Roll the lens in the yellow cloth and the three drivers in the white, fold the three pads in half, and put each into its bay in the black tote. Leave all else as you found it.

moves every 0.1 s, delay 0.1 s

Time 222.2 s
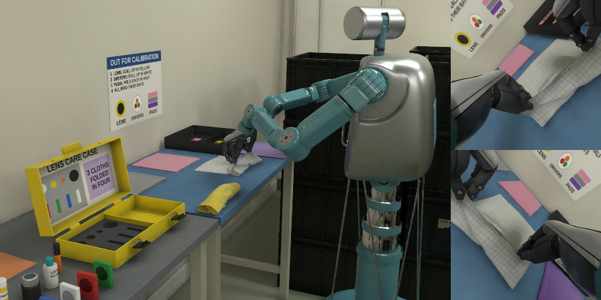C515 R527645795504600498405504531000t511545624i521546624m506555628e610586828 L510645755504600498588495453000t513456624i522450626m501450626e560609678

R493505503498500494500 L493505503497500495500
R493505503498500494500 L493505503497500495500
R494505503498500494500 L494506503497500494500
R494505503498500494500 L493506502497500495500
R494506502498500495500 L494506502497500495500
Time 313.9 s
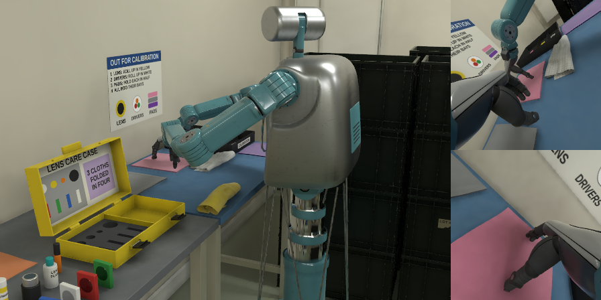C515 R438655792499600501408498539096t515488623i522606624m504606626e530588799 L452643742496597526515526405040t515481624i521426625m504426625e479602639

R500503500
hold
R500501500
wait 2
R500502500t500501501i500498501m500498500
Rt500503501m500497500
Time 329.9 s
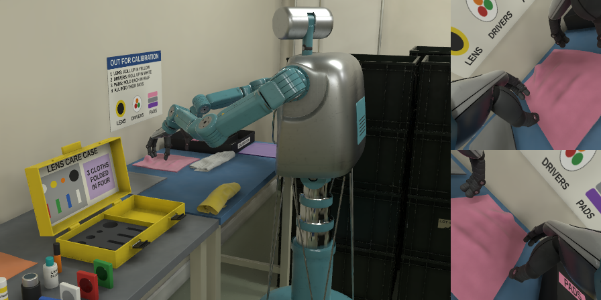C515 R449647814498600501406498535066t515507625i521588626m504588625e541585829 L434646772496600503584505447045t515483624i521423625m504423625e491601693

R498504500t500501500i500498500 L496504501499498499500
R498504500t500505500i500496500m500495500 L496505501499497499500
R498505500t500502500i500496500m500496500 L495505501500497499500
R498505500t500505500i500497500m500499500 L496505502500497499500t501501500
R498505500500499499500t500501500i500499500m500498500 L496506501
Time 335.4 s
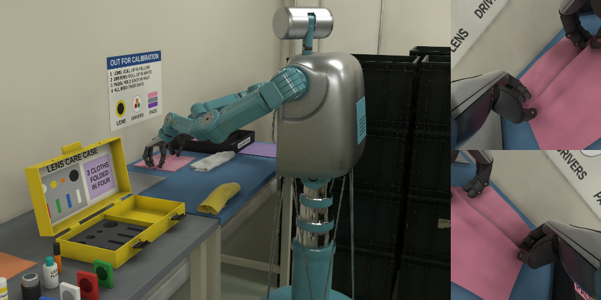C515 R447656814499600501406499533002t517541623i523557625m504557625e539589823 L430656773499600500589501455024t515472624i521433625m504431625e493600702

Lt502478493i499514496m500509498
Rm500492496 Lt502478492i499514495m500509497
Ri497482492m500491496 Lt502484493i499511496m500508497
Li500511496m500506498
Rt502523489 Lt502485494i500512496
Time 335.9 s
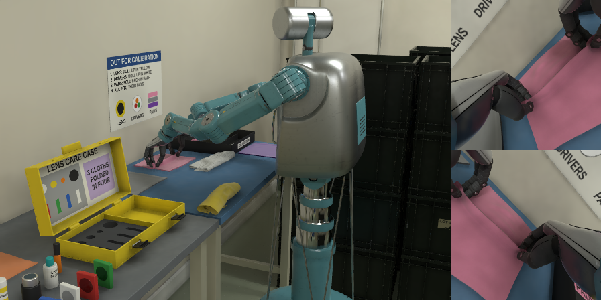C515 R447656814499600500406499533002t516541623i521558625m504557625e539589823 L430656773499600500589501455002t516458620i520442623m504440622e493600702

Li500513496m500505500
Lt502484493i499514495
Lt501483493m501506499
Lt501482492i499515495m501506498
hold
Lt502481492i499516494m500506498
hold
Lt501480491i498516493m500507497
Lt501479490
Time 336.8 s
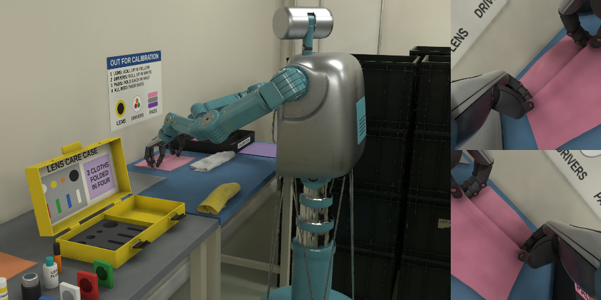C515 R447656814499600500406499533002t515541623i518558625m504557625e539589823 L430656773499600500589501455000t516458622i520443624m504443624e493600702

R500500501 L500501499i499517493
R500499501 L500499499
R500497501 L500498499
R500495501 L500496500
R500493501 L500494500
R500493500 L499492500
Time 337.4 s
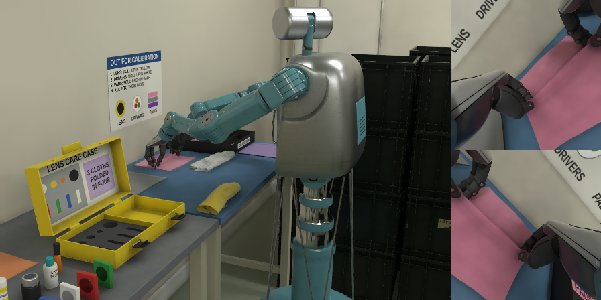C515 R447654814499600501406499533002t515541623i518558625m504557625e539588824 L430655773499600500589501455000t517458622i522443625m504444624e493600701

R500493500 L499492500
R500492500 L500493499
R500492500 L500493499
R500492500 L500492500
R500491500 L500491500
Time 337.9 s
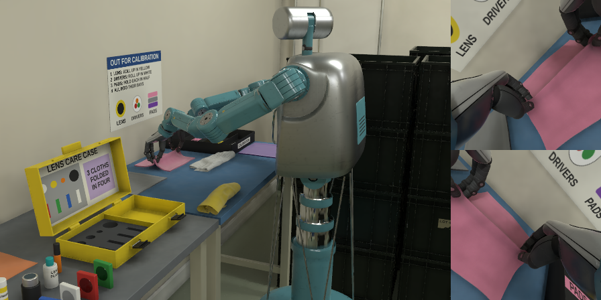C515 R447650814499600501406499533002t515541623i518558625m504557625e540587826 L430650773499600500589501455000t517458622i522443625m504444624e492599700

R500491500 L500491500
R501490500 L500490500
R501489500500500501500 L501489500
R501489500 L501488499501500501500
R501488500 L501488499
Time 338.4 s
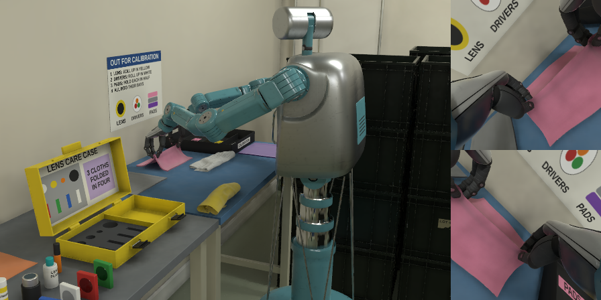C515 R448645814498600500406498533002t515541623i518558625m504557625e540585828 L430645773499600500589501455000t517458622i522443625m504444624e491598699

R501487500501500501500e501491507 L501488499500500501500
R501486499 L501486500500500501500
R502486499500500501500 L502485499501500501500
R502486499500500501500 L502485499501500501500
R502486499500500502500 L502487499501500501500
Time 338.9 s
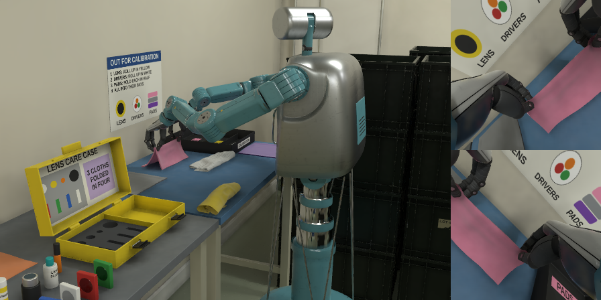C515 R448638814496600501406496533002t515541623i518558625m504557625e541581831 L431637772497600502589504455000t517458622i522443625m504444624e490597697

R502486499 L502486499501500502500e496495495
R502486500501500501500 L502486499
R502486500501500502500 L502486499500500501500
R502487499 L501488499500500501500
R501488500501500501500 L501488499501500502500
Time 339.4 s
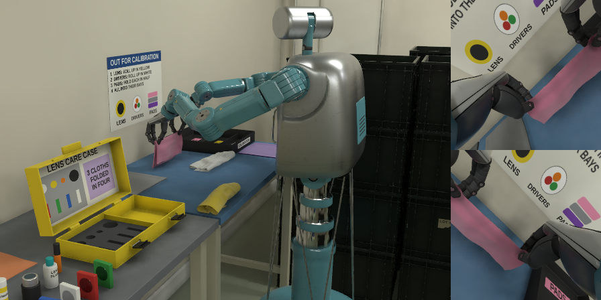C515 R449630813493600502406493533002t515541623i518558625m504557625e542578834 L432630772494600503589507455000t517458622i522443625m504444624e488595694

R501489500501500501500 L501488499
R502489499500500501500 L502489499
R502490499500500501500 L501490500500500501500
R501492500500500501500 L501492500
R501493500500500501500 L501494499500500501500
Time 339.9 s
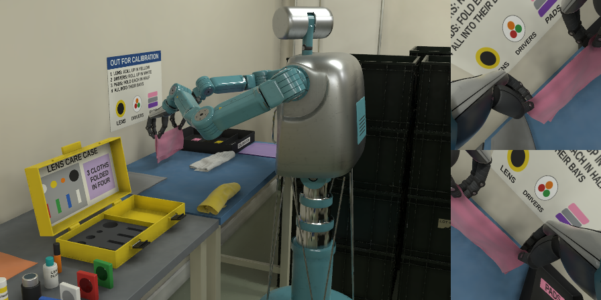C515 R450624813491600503406491532002t515541623i518558625m504557625e543576836 L432624772492600504589509455000t517458622i522443625m504444624e487594693

R501494500 L501495499
hold
L500499500
hold
hold
